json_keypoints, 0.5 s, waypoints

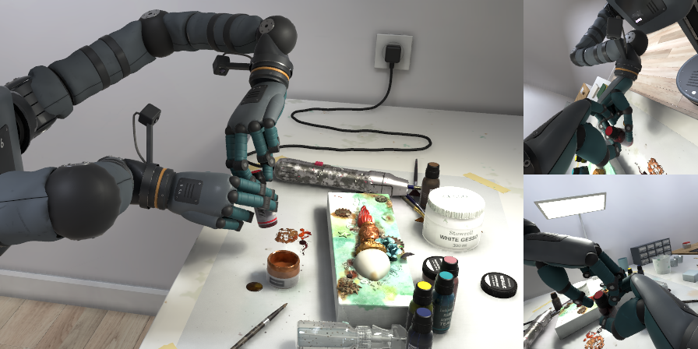R 471 124 89, 69 55 -47, 72 -60 35, 20, tips 16 26 125, 23 60 125, 7 62 126, -10 43 56, -22 41 51. L 461 137 121, 26 -22 -94, 36 93 -12, 30, tips 14 -25 124, 24 -70 125, 6 -69 124, -10 -41 59, -22 -41 54. Camera 620 -708 548, -16 88 -44, 98 19 1
{"right": {"points": [387.6, 58.5, 144.8, 456.5, 136.4, 81.6, 485.2, 112.2, 95.8], "thumb": [15.7, 25.5, 124.6], "index": [22.5, 59.8, 125.5], "middle": [7.1, 61.6, 125.6], "ring": [-10.1, 43.0, 55.8], "little": [-21.7, 41.4, 51.2]}, "left": {"points": [430.0, 162.8, 234.1, 469.6, 159.8, 118.1, 451.8, 113.6, 123.9], "thumb": [13.9, -24.9, 124.0], "index": [23.8, -70.3, 125.1], "middle": [6.5, -69.2, 124.5], "ring": [-9.7, -41.3, 59.1], "little": [-21.8, -40.5, 53.5]}}

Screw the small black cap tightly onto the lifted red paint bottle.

{"right": {"points": [387.8, 58.5, 144.5, 461.3, 132.8, 84.1, 480.0, 117.1, 93.0], "thumb": [19.0, 61.1, 111.3], "index": [20.3, 42.7, 118.5], "middle": [5.4, 43.7, 116.9], "ring": [-10.2, 43.3, 55.5], "little": [-21.1, 40.9, 51.6]}, "left": {"points": [429.1, 162.9, 234.0, 467.0, 161.5, 117.2, 452.7, 112.2, 124.6], "thumb": [14.0, -24.4, 123.9], "index": [23.7, -71.3, 125.1], "middle": [6.5, -71.4, 125.9], "ring": [-9.6, -40.3, 65.8], "little": [-21.2, -39.2, 59.3]}}
